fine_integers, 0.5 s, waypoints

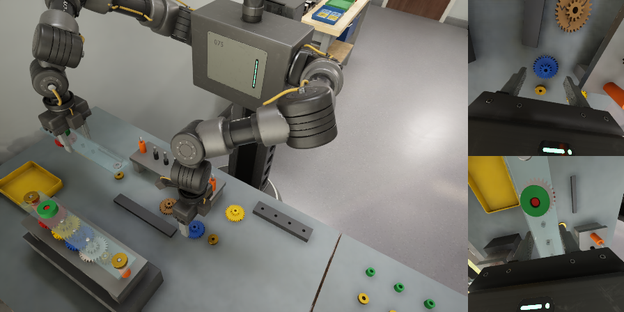R 589 -229 164, 0 0 -100, -100 -2 0, 49. L 554 152 53, 0 0 -100, -100 -2 0, 74. Base. Camera 880 427 774, -60 -32 -73, -53 84 7
58878,-22918,16396,-22448,21956,-37,4928,55370,15180,5324,22468,-21942,-87,7408,0,0,0

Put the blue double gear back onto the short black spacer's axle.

58878,-22914,16454,-22438,21974,-33,3931,55420,15115,1312,22474,-21939,-79,7408,3,-1,-3
